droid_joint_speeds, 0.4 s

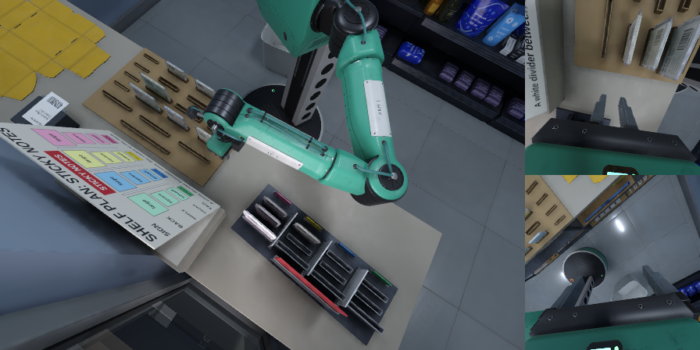R joints 153 82 -119 119 -65 115 -139, 378 -440 340, 0 0 -100, 0 -100 0, 110. L joints 76 65 -71 121 88 -98 -9, 479 316 126, 0 0 -100, -90 -43 0, 24. Torso joints 582. Base. Camera 591 595 795, -23 -24 -94, -86 51 8

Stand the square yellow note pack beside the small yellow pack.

[0.00, 0.00, 0.00, 0.01, 0.00, 0.00, 0.00, 0.00, 0.07, -0.56, -0.11, -0.15, -0.08, -0.05, 0.43, 0.78, 0.001, 0.000, 0.000, 0.000]
